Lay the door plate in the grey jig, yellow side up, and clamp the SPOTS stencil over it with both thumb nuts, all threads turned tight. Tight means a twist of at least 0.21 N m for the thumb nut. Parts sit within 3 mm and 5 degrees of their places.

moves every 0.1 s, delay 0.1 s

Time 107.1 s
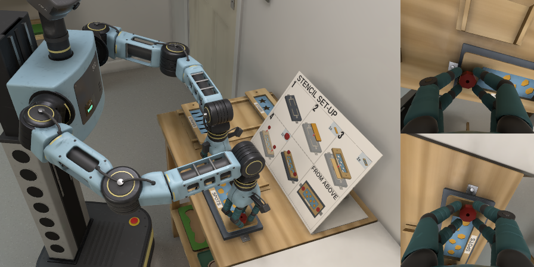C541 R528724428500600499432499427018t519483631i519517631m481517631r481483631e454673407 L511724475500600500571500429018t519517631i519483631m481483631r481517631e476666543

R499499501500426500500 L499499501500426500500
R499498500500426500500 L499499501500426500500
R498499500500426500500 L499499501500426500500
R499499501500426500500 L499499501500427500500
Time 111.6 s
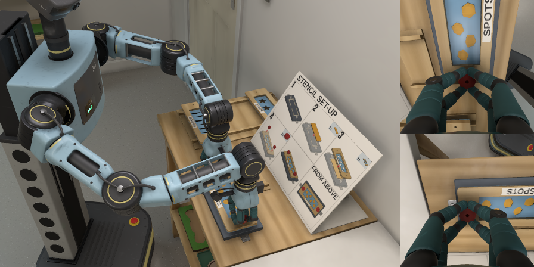C541 R528724427500600500490500600000t519494631i519507632m481510630r481492631e454678409 L512724475500600500400500494000t519507630i519492631m481492630r481508630e477664543

R499500502501574500500e501510508 L499499501500574500500
R499500502500574500500 L499499501500573500500
R499500502500570500500 L498499501500570500500
R499500502500551500500 L498499501500551500500
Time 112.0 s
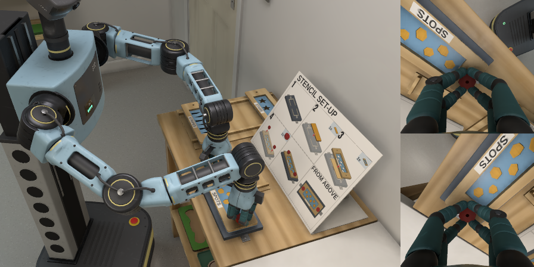C541 R527724427500600500565500576000t519494631i519507632m481510630r481492631e454681411 L512724475500600500426500568000t519507630i519492631m481492630r481508630e477664543

hold
hold
hold
L499499501500501500500
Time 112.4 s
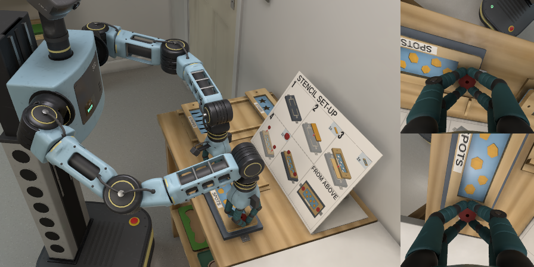C541 R527724427500600501582500557000t519494631i519507632m481510630r481492631e454682411 L512724475500600500446500584000t519507630i519492631m481492630r481508630e477663543

hold
hold
hold
R499499501500500500500
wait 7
R499499502499499500500 L498499502500499500500m500511495
R499500502499497499500t499503498i500491495m500494498r500508496 L498499502500497500500t499498499i500506497m500506497r500494497
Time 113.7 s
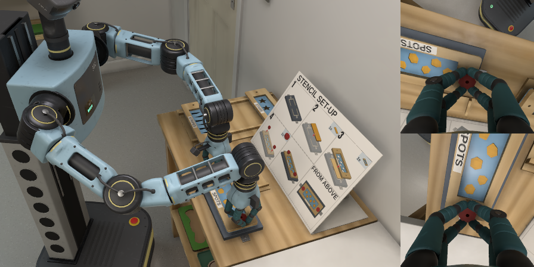C541 R527724427500600501582500557000t519494631i519507632m481510630r481492631e454682411 L512724475500600500446500584000t519507630i519492631m481492630r481508630e477663543

R499500503499492499500t499495500i500502498m500502500r500498499 L498499501500492500500t499505500i500497499m500497499r500503499
R499500502499485499500t499490500i500509499m500507501r500492500 L498499501500485500500t499510501i500492501m500492501r500508501
R499500502500467500500t499489501i500510500m500508501r500492500 L498499501500467500500t500510501i500492501m500492501r500509501
R499499502500449500500t500491500i500510500m500508501r500493500 L498499501500449500500t500508501i500491501m500492501r500509501
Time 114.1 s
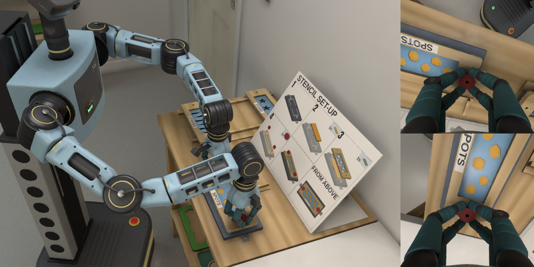C541 R528724427500600500576500565008t519487631i519512631m481513630r481487631e453682411 L512724475500600500437500578009t518514631i519488631m481487630r481512630e477663543

R499499502500435500500t500496500i500505500r500494500 L499499501500435500500t500503500i500493500r500507500
R499499501500429500500t501500500i500501500m500501500r500498500 L499500501500429500500t500499500i500498500m500499500r500502500
R499499501500427500500t500501500i500499500m500499500r500501500 L499500501500427500500i500501500r500499500
R499499501500426500500 L499500502499426500500t500499500
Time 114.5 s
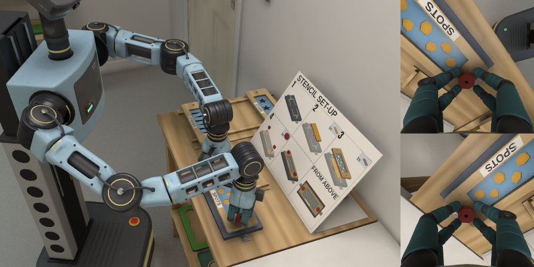C541 R528724428500600500517500599020t519482631i519518631m481518631r481481631e454679409 L511724475500600500402500520020t519518631i519481631m481482631r481519631e477664543

R499499501500426500500 L499499502499426500500m500501500
R499499501500426500500 L499499502499426500500
R499499501500426500500 L499499501500427500500
R499499500500426500500 L499499501500427500500
